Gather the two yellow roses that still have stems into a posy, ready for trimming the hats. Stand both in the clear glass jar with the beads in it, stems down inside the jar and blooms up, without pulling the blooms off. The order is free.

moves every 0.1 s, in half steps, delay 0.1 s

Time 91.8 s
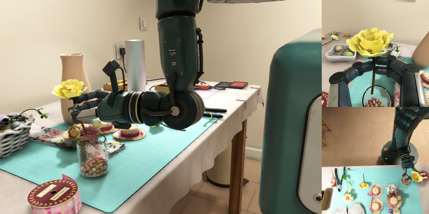C517 R455538382407506536534484592000t500491608i510505609m490505609e507477368

hold
hold
R502516500
R502534502
R502546502
R502550502
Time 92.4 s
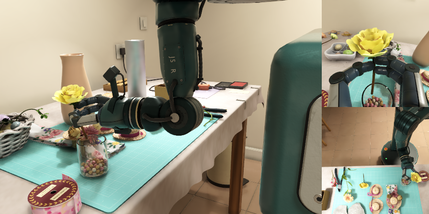C517 R455542383407506536534484593000t500491608i510505609m490505609e507481368

R500546502
R500540502500500500500
R500530500
R502520500t500504497i500497499m500498499
Rt500501499i500499500m500499500
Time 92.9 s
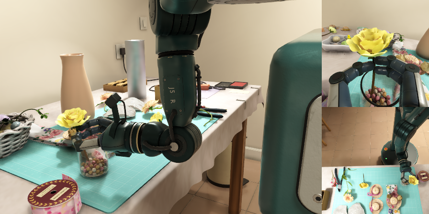C517 R454554383407505535534484593000t500491608i510505609m490505609e506493367

R502498500t500499500i500501500m500501500
Rt500498500i500502500m500502500
Rt500496500i500504500m500504500
Rt500494500i500507500m500508500
Rt500489501i500513500m500513500
